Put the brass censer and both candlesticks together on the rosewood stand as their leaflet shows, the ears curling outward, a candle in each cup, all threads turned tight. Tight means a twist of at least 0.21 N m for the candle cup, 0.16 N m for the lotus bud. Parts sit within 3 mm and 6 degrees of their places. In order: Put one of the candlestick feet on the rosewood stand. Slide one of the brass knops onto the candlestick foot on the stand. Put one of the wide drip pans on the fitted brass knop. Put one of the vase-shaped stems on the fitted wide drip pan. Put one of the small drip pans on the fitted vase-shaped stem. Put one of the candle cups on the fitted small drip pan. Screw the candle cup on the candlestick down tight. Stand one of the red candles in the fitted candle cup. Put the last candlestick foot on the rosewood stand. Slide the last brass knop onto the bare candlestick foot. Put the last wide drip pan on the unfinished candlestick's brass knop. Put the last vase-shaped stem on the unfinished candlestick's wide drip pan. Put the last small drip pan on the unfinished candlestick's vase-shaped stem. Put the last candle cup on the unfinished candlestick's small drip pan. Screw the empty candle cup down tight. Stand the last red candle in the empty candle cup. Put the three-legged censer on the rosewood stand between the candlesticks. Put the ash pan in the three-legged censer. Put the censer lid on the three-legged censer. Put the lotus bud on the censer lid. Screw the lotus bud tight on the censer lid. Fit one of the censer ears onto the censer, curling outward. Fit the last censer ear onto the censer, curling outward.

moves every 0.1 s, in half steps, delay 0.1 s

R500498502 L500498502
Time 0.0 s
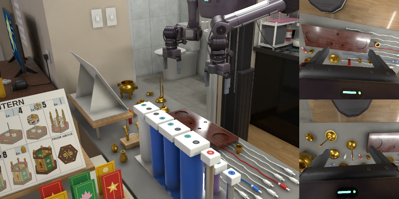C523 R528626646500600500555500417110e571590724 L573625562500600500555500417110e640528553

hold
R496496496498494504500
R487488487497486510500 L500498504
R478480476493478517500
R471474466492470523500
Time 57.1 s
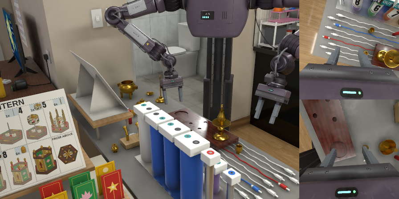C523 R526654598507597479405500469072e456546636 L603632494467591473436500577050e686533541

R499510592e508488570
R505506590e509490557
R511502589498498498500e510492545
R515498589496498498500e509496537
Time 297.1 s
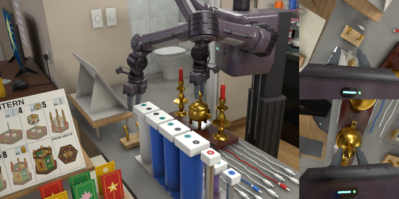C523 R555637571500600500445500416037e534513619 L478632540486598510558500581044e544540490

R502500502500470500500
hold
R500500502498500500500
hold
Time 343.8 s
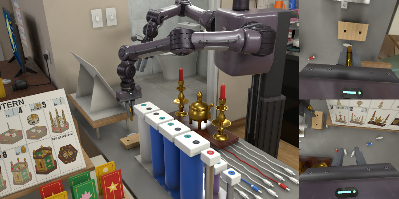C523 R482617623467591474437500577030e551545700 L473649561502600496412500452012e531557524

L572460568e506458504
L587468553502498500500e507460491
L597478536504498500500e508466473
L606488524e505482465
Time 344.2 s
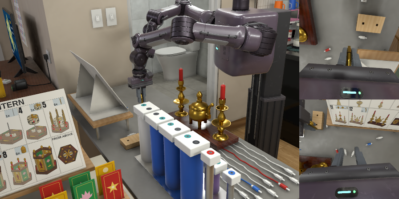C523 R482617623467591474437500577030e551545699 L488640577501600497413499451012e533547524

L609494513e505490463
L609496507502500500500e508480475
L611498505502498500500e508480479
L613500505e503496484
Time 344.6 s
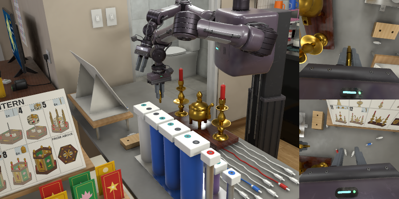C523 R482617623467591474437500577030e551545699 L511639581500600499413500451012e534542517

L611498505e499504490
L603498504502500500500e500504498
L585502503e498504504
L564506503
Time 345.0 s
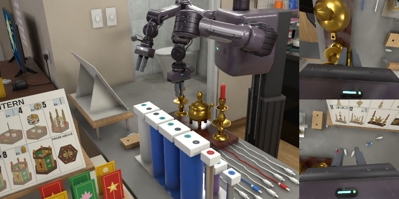C523 R482617623467591474437500577030e551545699 L534639582500600500414500450012e535541514

L540514503
L522522500
L510516499
L504504498
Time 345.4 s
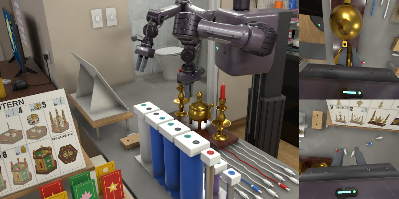C523 R482617623467591474437500577030e551545699 L544642583500600500414500450012e534544516

hold
hold
hold
hold
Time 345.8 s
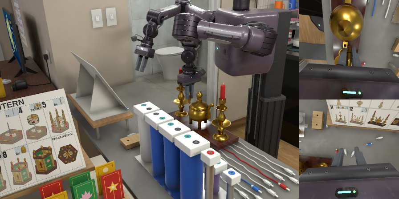C523 R482617623467591474437500577030e551545699 L544643583500600500414500450012e534544516

L500500500
L498500500
hold
hold
L508502501
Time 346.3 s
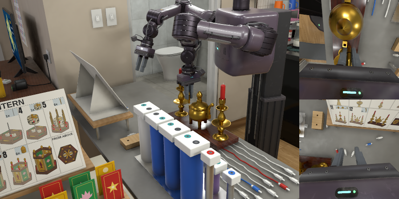C523 R482617623467591474437500577030e551545699 L544643583500600500414500450012e534544517

L514508505502498502500
L519510509
L517508507502500502500
L510508503
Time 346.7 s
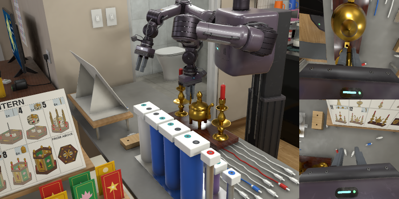C523 R482617623467591474437500577030e551545699 L546645584500600501414500449012e533546518

L504510500
L502510500
L502508500
L502504498
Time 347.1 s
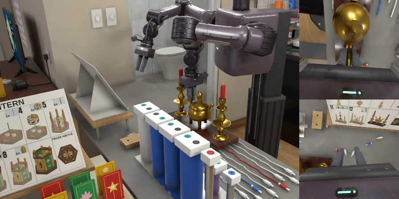C523 R482617623467591474437500577030e551545699 L547647585499600501414500449012e533547519

hold
hold
L504506498
L504514498
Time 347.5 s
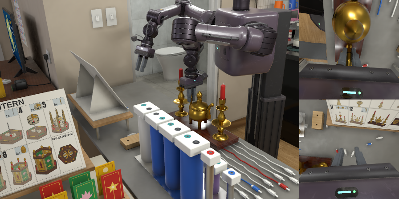C523 R482617623467591474437500577030e551545699 L547648585499600501414500449012e533548519

L502514498
L502510498
hold
hold
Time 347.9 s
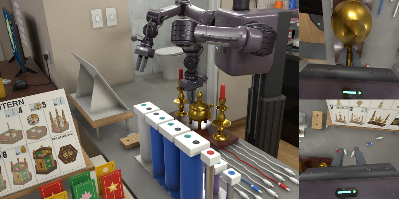C523 R482617623467591474437500577030e551545699 L547651585499600501414500449012e532550520

L502500498
hold
hold
hold
L504500498500500500518
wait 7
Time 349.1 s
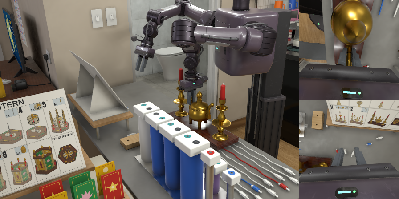C523 R482617623467591474437500577030e551545699 L547651585499600501414500449017e532550520

hold
L500498500
hold
hold
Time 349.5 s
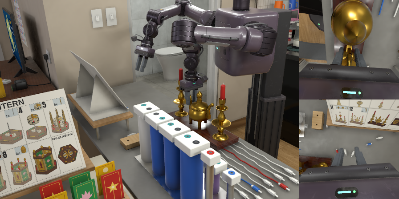C523 R482617623467591474437500577030e551545699 L547651585499600501414500449030e532550520

hold
L502480498
L502456498
L504432498e511456487
L504418498500502500500e519432486
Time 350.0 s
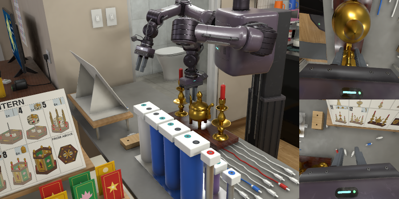C523 R482617623467591474437500577030e551545699 L547647585499600501414500449030e533547519

L501420492500506500500e527426486
L499430484498514498500e526440478
L495446466496528498500
L490458449494540496500
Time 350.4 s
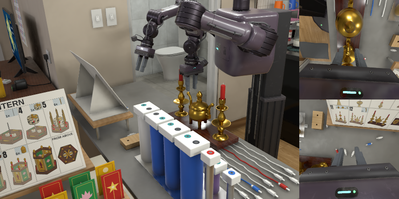C523 R483617623467591474437500577030e551545699 L547630583500600501411500454030e538533515

L487470435492552497500
L484482425490562499500
L483500419488568499500e525476464
L481516419486572501500e522480468
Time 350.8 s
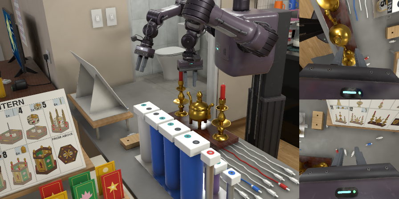C523 R482617623467591474437500577030e551545699 L543623570500600495400500491030e544527504

L480530421488572503500e516492471
L482536427488568505500
L485532441490554505500
L491524459494538502500
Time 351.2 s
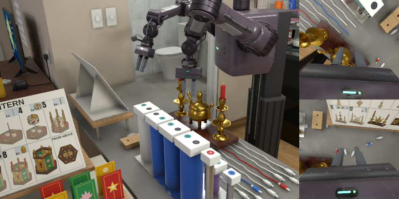C523 R482617623467591474437500577030e551545699 L539629553494599487410500543030e548524498

L496512480498520502500
L502502494
hold
hold
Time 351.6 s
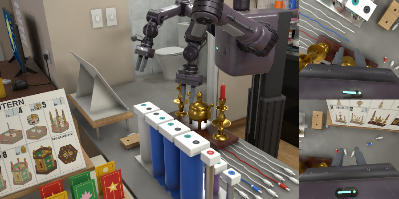C523 R482617623467591474437500577030e551545700 L537632548490599486419500559030e549525495

hold
hold
hold
hold
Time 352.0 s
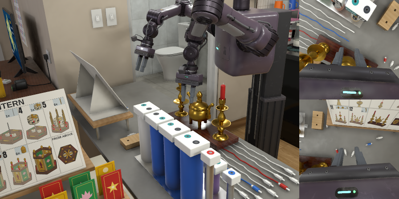C523 R482617623467591474437500577030e551545699 L537632548490599486419500558030e549525495

hold
hold
hold
hold
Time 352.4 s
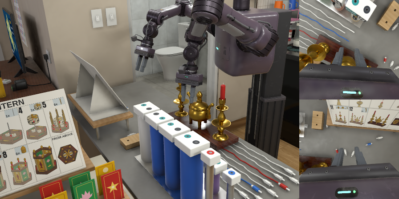C523 R482617623467591474437500577030e551545699 L537632548490599486419500558030e549525495

done
